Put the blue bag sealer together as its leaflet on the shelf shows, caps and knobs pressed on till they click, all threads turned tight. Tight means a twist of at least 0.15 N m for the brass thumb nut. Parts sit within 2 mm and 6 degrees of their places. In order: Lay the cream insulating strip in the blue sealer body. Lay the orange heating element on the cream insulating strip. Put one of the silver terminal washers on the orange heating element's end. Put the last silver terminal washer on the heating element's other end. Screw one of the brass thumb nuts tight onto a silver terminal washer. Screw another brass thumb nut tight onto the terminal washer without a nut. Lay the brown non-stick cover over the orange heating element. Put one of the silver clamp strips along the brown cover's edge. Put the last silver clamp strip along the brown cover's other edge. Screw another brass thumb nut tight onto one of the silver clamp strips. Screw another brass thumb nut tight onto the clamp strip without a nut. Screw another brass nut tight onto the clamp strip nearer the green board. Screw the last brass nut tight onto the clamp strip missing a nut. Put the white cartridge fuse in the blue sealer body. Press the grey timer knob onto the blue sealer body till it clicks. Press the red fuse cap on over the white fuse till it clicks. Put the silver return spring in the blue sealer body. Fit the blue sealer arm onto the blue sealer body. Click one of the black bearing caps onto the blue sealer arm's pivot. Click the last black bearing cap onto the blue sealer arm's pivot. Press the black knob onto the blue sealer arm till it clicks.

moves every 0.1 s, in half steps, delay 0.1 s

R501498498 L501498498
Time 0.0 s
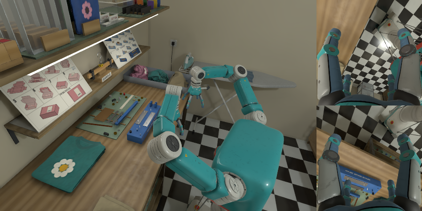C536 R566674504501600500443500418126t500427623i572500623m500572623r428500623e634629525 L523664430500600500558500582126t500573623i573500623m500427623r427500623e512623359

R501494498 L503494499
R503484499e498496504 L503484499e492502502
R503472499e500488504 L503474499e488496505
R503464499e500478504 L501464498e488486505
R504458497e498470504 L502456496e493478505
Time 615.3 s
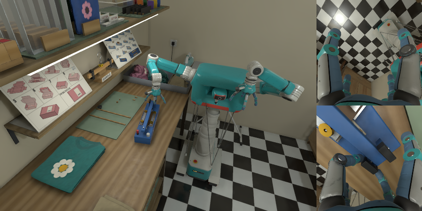C536 R503709556499600503514498599036t500476622i578500620m500526623r419500619e493652626 L633653480500600500405500531126t500573623i573500623m500427623r427500623e699632480

Rt500497501r489500492
Ri509500494r492500493
R501496503t500497501i507500494m500502501
R501488503r495500496
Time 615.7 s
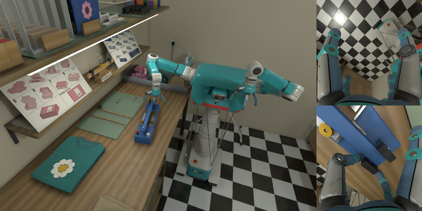C536 R503709556499600503514498599040t500473623i590500613m500527623r409500613e493652626 L633653480500600500405500531126t500573623i573500623m500427623r427500623e699632480

R501480503t500498500i504500497
R501474503t500499500m500501500
R499470506t500498500i501500499m500502500
R487468523500496500500
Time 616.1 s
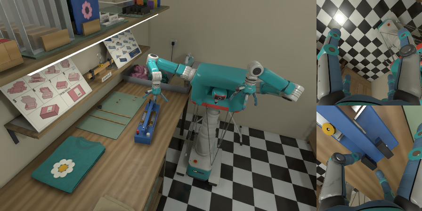C536 R503706556499600502514498599044t500471623i596500608m500529623r405500610e493653627 L633653480500600500405500531126t500573623i573500623m500427623r427500623e699632480

R475472546500492500500
R461484570500490500500i503500497
R454492584500488500500i503500497
R451498589500486500500e538546571
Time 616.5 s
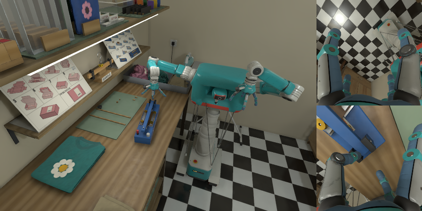C536 R498701565499600502509498600047t500470623i593500611m500530623r404500609e495662635 L633653480500600500405500531126t500573623i573500623m500427623r427500623e699632480

R451498589500484500500i503500497e541526571
R451496589502484501500e541524559
R449498588502484501500
R449498588500486500500
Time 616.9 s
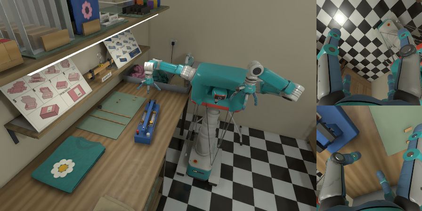C536 R488701582499600501499499600047t500470623i593500611m500530623r404500609e504670650 L633653480500600500405500531126t500573623i573500623m500427623r427500623e699632480

R452496588500486500500
R452496590502484501500
R451498589502484501500
R450498587500484500500
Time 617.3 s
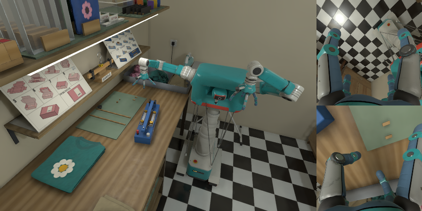C536 R476700603499600501486499599047t500470623i593500611m500530623r404500609e512676659 L633653480500600500405500531126t500573623i573500623m500427623r427500623e699632480

R452498583500484500500
R459498574502486501500
R466496561502490501500
R476496544500492500500
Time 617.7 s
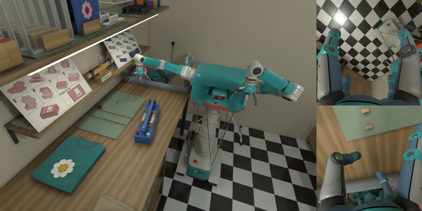C536 R465701621500600500475499597047t500470623i593500611m500530623r404500609e517676663 L633653480500600500405500531126t500573623i573500623m500427623r427500623e699632480

R485498526
R493498512
hold
hold
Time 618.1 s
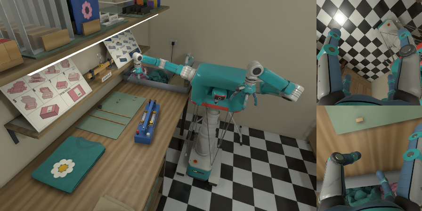C536 R461700628500600500472500596047t500470623i593500611m500530623r404500609e518675664 L633653480500600500405500531126t500573623i573500623m500427623r427500623e699632480

hold
hold
B501500500
B506500500
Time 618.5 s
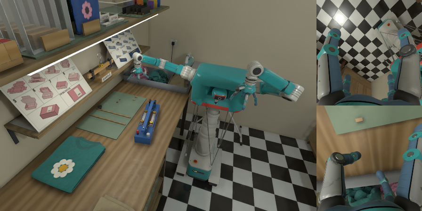C536 R461700628500600500472500596047t500470623i593500611m500530623r404500609e518675664 L633653480500600500405500531126t500573623i573500623m500427623r427500623e699632480

B516500500
B526500502
B536501506
B545501507
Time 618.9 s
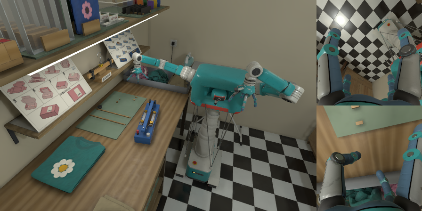C536 R460700624500600500473500596047t500470623i593500611m500530623r404500609e517675659 L630653475500600500405500533126t500573623i573500623m500427623r427500623e695632472

B552502507
B558502508
B563502506
B566503505
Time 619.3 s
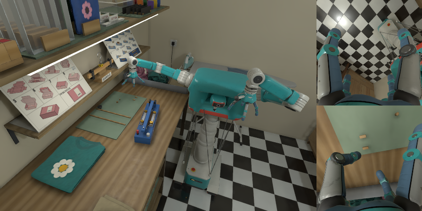C536 R452700601500600500472500596047t500470623i593500611m500530623r404500609e509675637 L623653453500600500405500532126t500573623i573500623m500427623r427500623e688632451

B566503504
B565503501
B562503498
B557503496
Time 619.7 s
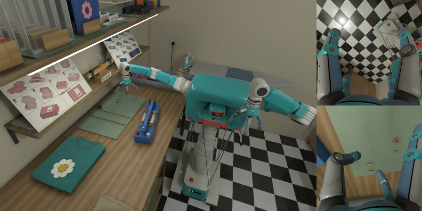C536 R442700571500600500471499596047t500470623i593500611m500530623r404500609e498675608 L615653425500600500405500531126t500573623i573500623m500427623r427500623e681632425

B551502495
B544502494
B535502494
B524502494
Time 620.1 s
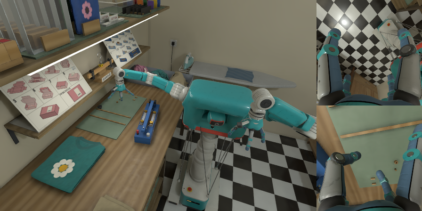C536 R435700548500600500470499596047t500470623i593500611m500530623r404500609e491675586 L609653403500600500405500530126t500573623i573500623m500427623r427500623e674632404

B513502494
hold
hold
hold
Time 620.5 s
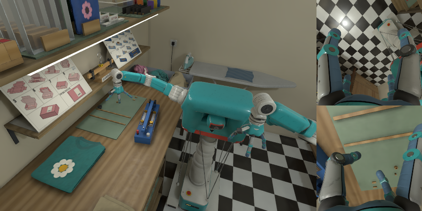C536 R434700543500600501471499596047t500470623i593500611m500530623r404500609e490675580 L606653397500600500405500531126t500573623i573500623m500427623r427500623e672632397

hold
hold
hold
hold
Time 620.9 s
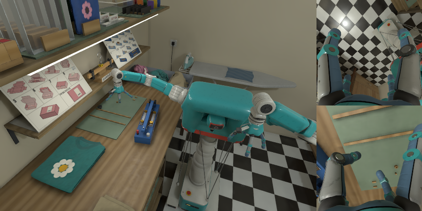C536 R434700544500600500471499596047t500470623i593500611m500530623r404500609e490675580 L606653397500600500405500531126t500573623i573500623m500427623r427500623e671632397

hold
hold
R485514506501500503500 B500500500
R468528512502500508500
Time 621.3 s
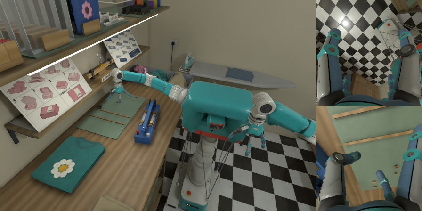C536 R434700544500600500471500596047t500470623i593500611m500530623r404500609e490675581 L606653397500600500405500531126t500573623i573500623m500427623r427500623e671632397

R454524518507500520500
R446510523513500535500
R444502524515498543500
R443498521516498545500e513528505
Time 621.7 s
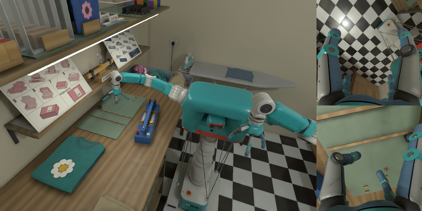C536 R424705547485599506472490596047t500470623i593500611m500530623r404500609e491676581 L606653397500600500405500531126t500573623i573500623m500427623r427500623e671632397

R439498523515500547500e508544498
R434500525515500547500e510540499
R430500528516500545500e505546491
R425500527517500544500e501546487
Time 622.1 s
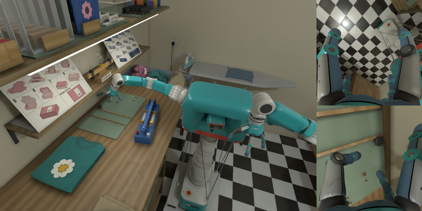C536 R409705553452586516479471593047t500470623i593500611m500530623r404500609e493683581 L606653397500600500405500531126t500573623i573500623m500427623r427500623e671633397

R419506531515500543500e498532487
R420510529512500536500e494514490
R444528522504500514500e488502489
R474544511498500492500
